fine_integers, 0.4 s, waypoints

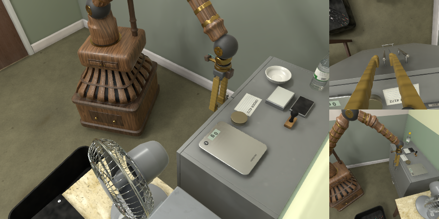R 515 801 763, 0 -1 -100, -89 45 0, 40. Camera 1451 838 1709, -65 -21 -73, -26 96 -5
51512,80077,76303,16476,-26661,100,4033

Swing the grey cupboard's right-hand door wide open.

51467,80016,72463,16478,-26693,76,4033
